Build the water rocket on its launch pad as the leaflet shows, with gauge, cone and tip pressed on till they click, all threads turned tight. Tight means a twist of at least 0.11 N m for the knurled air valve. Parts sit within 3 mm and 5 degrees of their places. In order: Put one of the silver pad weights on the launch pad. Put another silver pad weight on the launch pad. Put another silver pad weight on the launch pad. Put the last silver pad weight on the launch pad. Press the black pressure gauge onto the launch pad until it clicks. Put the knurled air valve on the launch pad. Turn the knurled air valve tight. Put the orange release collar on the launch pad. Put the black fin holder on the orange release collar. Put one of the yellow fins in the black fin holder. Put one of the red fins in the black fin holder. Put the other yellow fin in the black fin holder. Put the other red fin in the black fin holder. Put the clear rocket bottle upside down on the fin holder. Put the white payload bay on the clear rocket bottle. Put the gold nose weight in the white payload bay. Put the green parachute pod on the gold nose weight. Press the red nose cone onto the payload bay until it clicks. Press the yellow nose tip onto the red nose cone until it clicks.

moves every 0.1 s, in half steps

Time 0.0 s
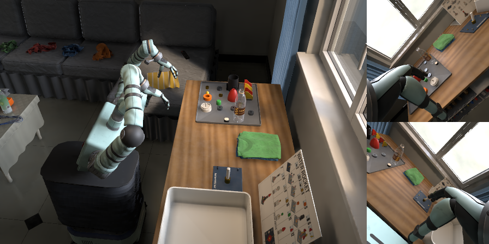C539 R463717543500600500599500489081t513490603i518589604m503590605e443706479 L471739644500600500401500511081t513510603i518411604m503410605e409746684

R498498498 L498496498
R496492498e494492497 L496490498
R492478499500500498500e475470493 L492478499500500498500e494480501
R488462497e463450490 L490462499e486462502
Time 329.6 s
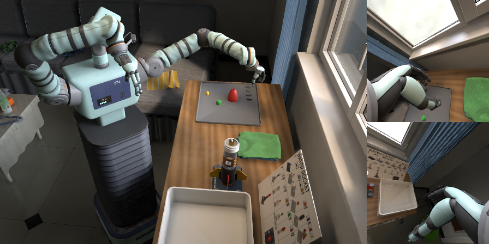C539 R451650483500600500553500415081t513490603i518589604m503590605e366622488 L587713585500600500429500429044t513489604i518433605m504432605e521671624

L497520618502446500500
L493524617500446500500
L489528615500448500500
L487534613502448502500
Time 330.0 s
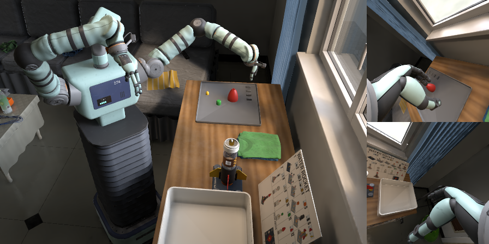C539 R451650483500600500553500415081t513490603i518589604m503590605e366622488 L586720610500600499463500407044t513489604i518433605m504432605e514658625

L485540611502450502500
L480546607502450500500
L476550604502452500500
L472558600502454500500
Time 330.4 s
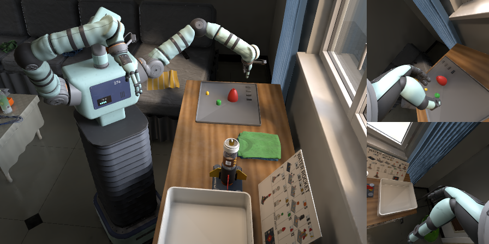C539 R451650483500600500553500415081t513490603i518589604m503590605e366622488 L582731634500600500500500400044t513489604i518433605m504432605e514658626

L467564594500458500500
L465568590500460500500
L461574584502462500500
L458580577502466500500
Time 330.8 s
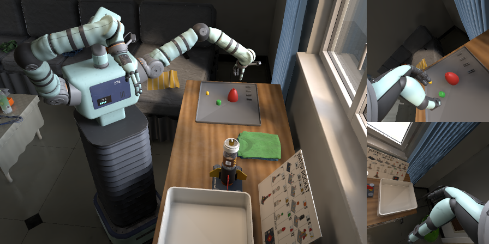C539 R451650483500600500553500415081t513490603i518589604m503590605e366622488 L576745651500600499527499404044t513489604i518433605m504432605e516665628

L456584567502470500500
L451588559502474500500
L449592551500478500500
L448594543500482500500
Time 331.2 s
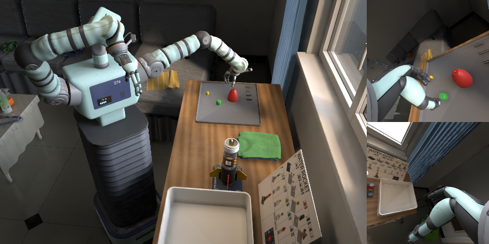C539 R451650483500600500553500415081t513490603i518589604m503590605e366622488 L565769666499600499548500412044t513489604i518433605m504432605e519677631

L448596533500486500500
L447596525502488500500
L451588517502492498500
L458576508500496498500
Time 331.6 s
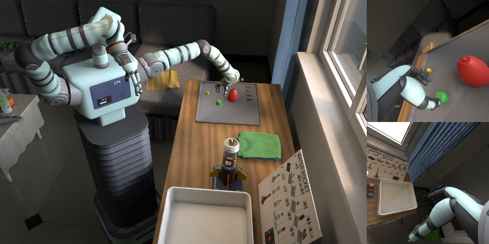C539 R451650483500600500553500415081t513490603i518589604m503590605e366622488 L554790671500600500555500417044t513489604i518433605m504432605e519691635

L470556504
L482534503
L490516501
hold
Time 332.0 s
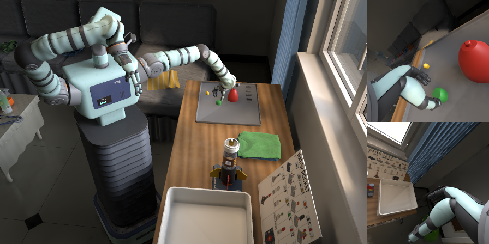C539 R451650483500600500553500415081t513490603i518589604m503590605e366622488 L551797671500600500555500417044t513489604i518433605m504432605e518697636

hold
hold
L502508500
L504520500
L502526500
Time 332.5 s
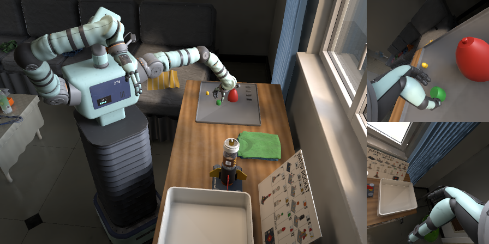C539 R451650483500600500553500415081t513490603i518589604m503590605e366622488 L552800671500600500555500417044t513489604i518433605m504432605e518701635

L498526500
L498518500
L498508500
hold
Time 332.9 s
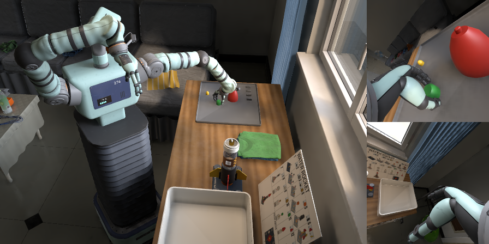C539 R451650483500600500553500415081t513490603i518589604m503590605e366622488 L552805671500600500555500417044t513489604i518433605m504432605e517706635

L498498500
hold
hold
Lt500496500i500503500m500503500
Lt500491500i500508500m500508500
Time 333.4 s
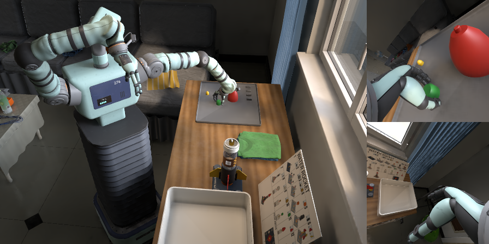C539 R451650483500600500553500415081t513490603i518589604m503590605e366622488 L552805671500600500555500417043t513489604i518433605m504433605e517707635

Lt500488500i500512500m500512500
Lt500497500i500502500m500501500
Lt501493498i500503499m500501499
Lt501488497i500505498m500502498
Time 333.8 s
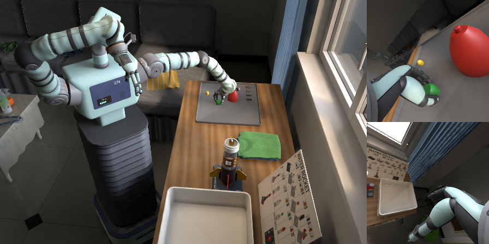C539 R451650483500600500553500415081t513490603i518589604m503590605e366622488 L552805671500600500555500417029t513481604i518440605m504439605e517707635

Lt501488497i500507499m500505499
Lt500493499i500505499m500504499
hold
hold
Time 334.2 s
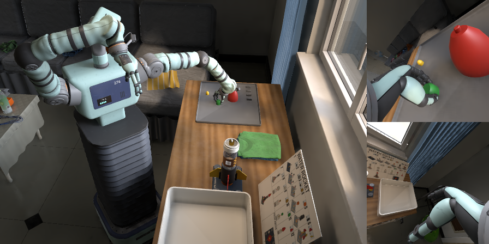C539 R451650483500600500553500415081t513490603i518589604m503590605e366622488 L552805671500600500555500417026t513479604i518442605m503439605e517707635

L508474498
L522448495500502500500
L545430485500508500500
L566420472500516500500
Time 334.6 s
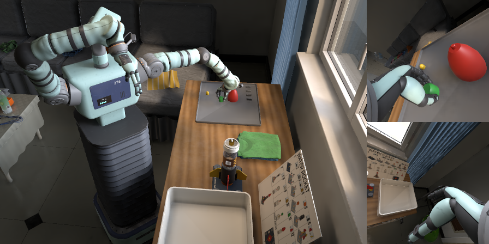C539 R451650483500600500553500415081t513490603i518589604m503590605e366622488 L558796669500600500553500415026t513479604i518442605m503440605e519700634

L570416456500524500500
L565418442500532500500
L556422431500538500500t500490497i499505499m500504499
L547428421500544500500t500489497i499506499
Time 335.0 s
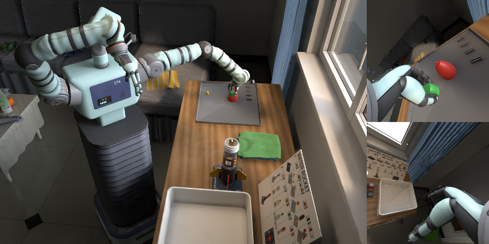C539 R451650483500600500553500415081t513490603i518589604m503590605e366622488 L573779657500600500532500405026t513479604i518442605m503440605e521689630

L541432411500550500500t501488497
L537436406498552500500i500508498m500506499
L530440402498554500500
L526444398498558500500
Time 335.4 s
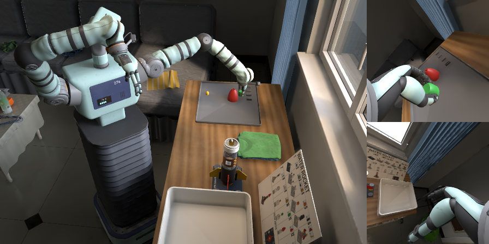C539 R451650483500600500553500415081t513490603i518589604m503590605e366622488 L582765636500600500492500400025t513479604i518442605m503440605e521678628

L520446397500560500500
L516448395500560500500
L512452391498560500500
L507456389498562500500
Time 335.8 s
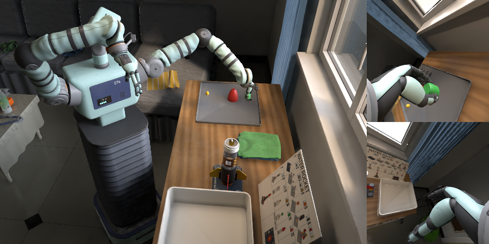C539 R451650483500600500553500415081t513490603i518589604m503590605e366622488 L586754612500600501448501415025t513479604i518442605m503440605e519672627

L503458390498562500500
L501458390498562500500
L497460388498564500500
L493464386498566500500
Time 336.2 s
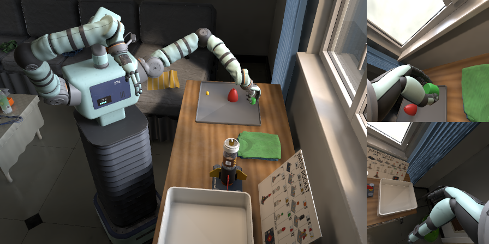C539 R451650483500600500553500415081t513490603i518589604m503590605e366622488 L587745587500600501414501449025t513479604i518442605m503440605e520671626

L489466386498566502500
L487466387498564502500
L483468385498564500500t499488497
L479470385496564500500
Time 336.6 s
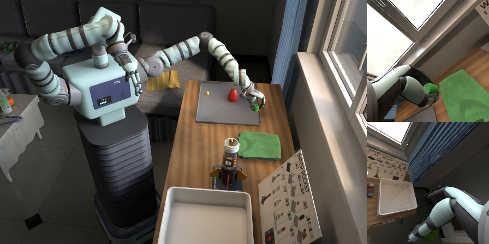C539 R451650483500600500553500415081t513490603i518589604m503590605e366622488 L584738562500600501400500497025t513479604i518442605m503440605e523676623

L473472385496566502500e518532473
L469474388498566502500e520532465
L463476388498564500500
L455476388498562500500
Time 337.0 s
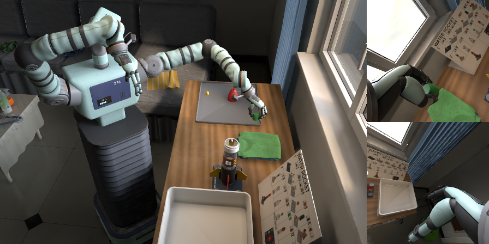C539 R451650483500600500553500415081t513490603i518589604m503590605e366622488 L578732537501600501411500545025t512479604i518442605m503440605e527683615

L448480393498562502500
L440482397498560502500
L426486404498556502500
L415490417498548502500
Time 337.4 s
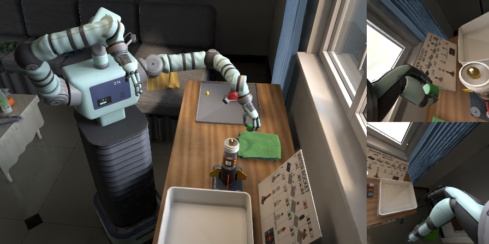C539 R451650483500600500553500415081t513490603i518589604m503590605e366622488 L568729516500600501436500577025t512479604i518442605m503440605e531691603

L410494441498536500500
L416498465498522500500
L437504484498512502500
L462508496
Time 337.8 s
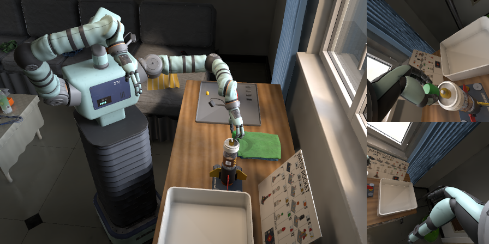C539 R451650483500600500553500415081t513490603i518589604m503590605e366622488 L548729504501600500457500590025t512479604i518442605m503440605e531693599

L482506499t501490498i499505499m501505498
L494502500t501492499i499504500m501504499
hold
hold
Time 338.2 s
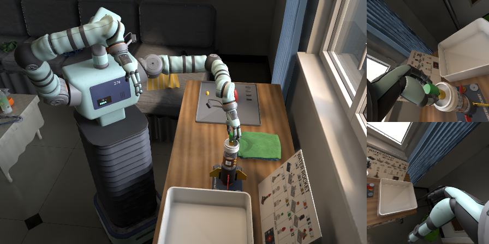C539 R451650483500600500553500415081t513490603i518589604m503590605e366622488 L546730504500600500457500590026t512479604i517442605m504440605e531694599

Li500505499
L492498500
L490502501
L492502500
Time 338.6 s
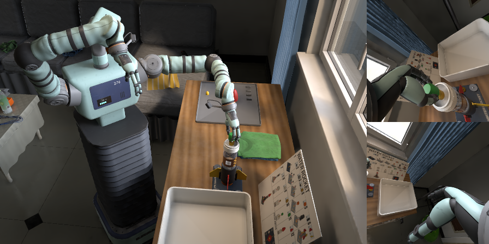C539 R451650483500600500553500415081t513490603i518589604m503590605e366622488 L546731504500600500457500590026t512479605i518442605m504440605e531694599

L496502500
L498502500
L500502500
L500500500
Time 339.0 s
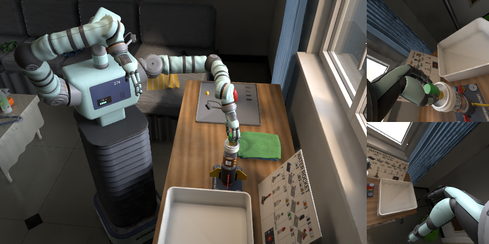C539 R451650483500600500553500415081t513490603i518589604m503590605e366622488 L546732504500600500457500590026t512479605i518442605m504440605e531695599

L498500500
L496502500
L496506500
L498506500
